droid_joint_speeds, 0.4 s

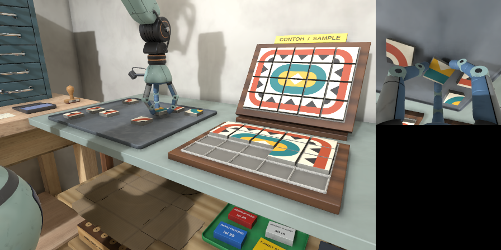R joints -4 34 96 -1 42 13, 517 38 31, 1 0 -100, 99 -15 1, 48, tips 0 -29 146, 30 16 146, -30 16 146. Torso joints 288. Base. Camera -68 -480 229, 78 54 -31, 56 -83 -1

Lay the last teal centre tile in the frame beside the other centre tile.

[0.20, -0.23, 0.15, 0.03, 0.08, 0.18, 0.77, 0.000, 0.000, 0.000, -0.001, 0.004, 0.000, 0.001, 0.003, 0.000, 0.000, 0.000, 0.000, 0.000]
